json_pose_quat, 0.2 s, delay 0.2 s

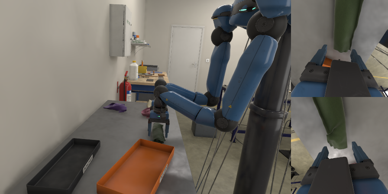R 402 -209 47, 0 0 -100, 100 -3 0, 78. L 405 -3 46, 0 0 -100, -100 3 0, 79. Base. Camera 442 892 469, 4 -97 -24, -100 -6 5
{"right": {"position": [0.402, -0.209, 0.047], "rotation": [0.000, -0.716, -0.698, 0.001], "gripper": 0.078}, "left": {"position": [0.405, -0.003, 0.046], "rotation": [0.001, -0.698, 0.716, 0.000], "gripper": 0.079}, "base": [0.000, 0.000, 0.000]}

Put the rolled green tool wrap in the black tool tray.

{"right": {"position": [0.399, -0.208, 0.020], "rotation": [0.000, -0.716, -0.698, 0.000]}, "left": {"position": [0.401, -0.003, 0.020]}}
